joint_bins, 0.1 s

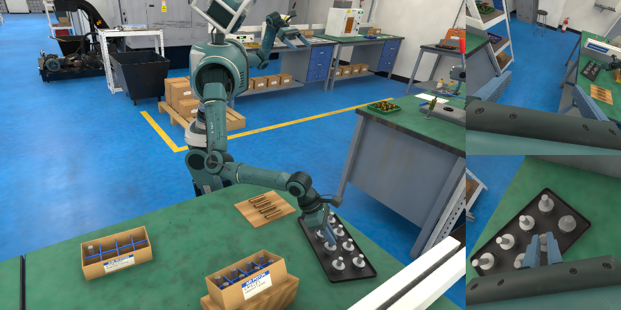R joints 8 40 25 77 -141 65 -12, 478 -624 66, 59 -19 -79, -30 -96 1, 13. L joints 61 57 -7 132 -91 88 22, 398 200 487, 68 -55 -48, -64 -76 -4, 110. Torso joints 485. Base. Camera 212 -1292 726, -7 86 -51, 99 10 4

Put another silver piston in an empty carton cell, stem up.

124 131 135 140 127 138 137 0 128 128 128 128 128 128 128 255 128 128 128 128
